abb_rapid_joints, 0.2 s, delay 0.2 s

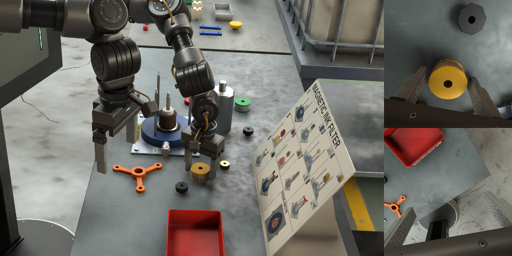R joints 132 24 -129 89 -71 38 148, 563 -266 283, 0 0 -100, 0 -100 0, 110. L joints 98 0 -127 63 -59 23 60, 620 88 21, 0 0 -100, -99 13 0, 66. Torso joints 661. Base. Camera 1045 -1108 947, -30 79 -53, 92 39 5
T_ROB_R: MoveAbsJ [132.3,23.8,-129.4,89.1,-71.4,38.3,148.1], vmax, fine, tool0;
T_ROB_R: g_MoveTo 110.0;
T_ROB_L: MoveAbsJ [97.6,-0.5,-126.7,63.2,-59.4,22.6,59.9], vmax, fine, tool0;
T_ROB_L: g_MoveTo 65.8;
Set_torso [661.2];
Set_base [0.0,0.0,0.0];

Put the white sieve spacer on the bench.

T_ROB_R: MoveAbsJ [132.3,23.8,-129.4,89.2,-71.4,38.3,148.2], vmax, fine, tool0;
T_ROB_L: MoveAbsJ [101.0,0.6,-124.9,66.1,-61.7,23.6,60.5], vmax, fine, tool0;
